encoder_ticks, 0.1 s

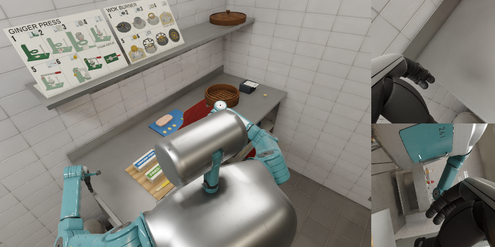R joints 51 43 -37 78 -53 97 66, 434 -192 272, 14 66 -74, -71 58 39, 34, tips 15 22 125, 21 71 126, 4 71 125. L joints 43 38 -28 79 37 -68 17, 588 358 148, 0 0 -100, -100 -3 0, 88, tips 15 5 124, 21 -98 125, 4 -98 125. Torso joints 462. Base. Camera -243 191 1027, 70 -34 -62, -48 -88 -6
2633,2537,1629,2935,1445,3156,2793,34,15,22,125,21,71,126,4,71,125,2533,2485,1730,2945,2475,1276,2241,88,15,5,124,21,-98,125,4,-98,125,462,0,0,2048

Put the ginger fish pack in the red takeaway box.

2634,2537,1629,2931,1446,3159,2791,34,15,22,125,21,71,126,4,71,125,2535,2483,1729,2944,2472,1274,2242,88,15,5,124,21,-98,125,4,-99,125,462,14,-42,2064
